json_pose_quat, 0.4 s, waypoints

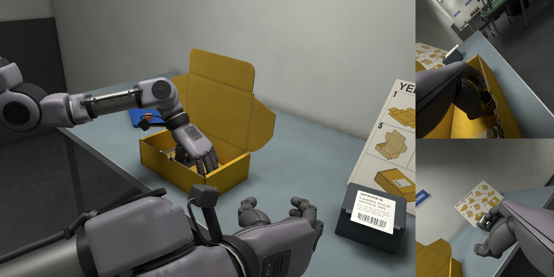R 638 -232 1014, 26 93 -27, 96 -27 -3, 47, tips 15 16 125, 23 78 125, 5 78 125, -14 78 122, -35 79 110. L 580 123 821, 4 -6 -100, -62 78 -7, 42, tips 15 -18 124, 23 -75 126, 5 -75 125, -13 -75 121, -34 -76 110. Base. Camera 465 -581 1317, 18 86 -47, 98 -19 4
{"right": {"position": [0.638, -0.232, 1.014], "rotation": [0.374, -0.641, -0.473, -0.476], "gripper": 0.047, "thumb": [0.015, 0.016, 0.125], "index": [0.023, 0.078, 0.125], "middle": [0.005, 0.078, 0.125], "ring": [-0.014, 0.078, 0.122], "little": [-0.035, 0.079, 0.110]}, "left": {"position": [0.580, 0.123, 0.821], "rotation": [0.009, -0.329, 0.944, -0.035], "gripper": 0.042, "thumb": [0.015, -0.018, 0.124], "index": [0.023, -0.075, 0.126], "middle": [0.005, -0.075, 0.125], "ring": [-0.013, -0.075, 0.121], "little": [-0.034, -0.076, 0.110]}, "base": [0.000, 0.000, 0.000]}

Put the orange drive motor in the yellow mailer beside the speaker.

{"right": {"position": [0.639, -0.233, 1.014], "thumb": [0.015, 0.015, 0.125], "index": [0.023, 0.078, 0.126], "middle": [0.005, 0.078, 0.126], "ring": [-0.013, 0.078, 0.122]}, "left": {"position": [0.580, 0.123, 0.835], "rotation": [0.011, -0.333, 0.942, -0.036], "gripper": 0.043, "index": [0.023, -0.076, 0.125], "ring": [-0.014, -0.076, 0.121], "little": [-0.034, -0.077, 0.110]}}
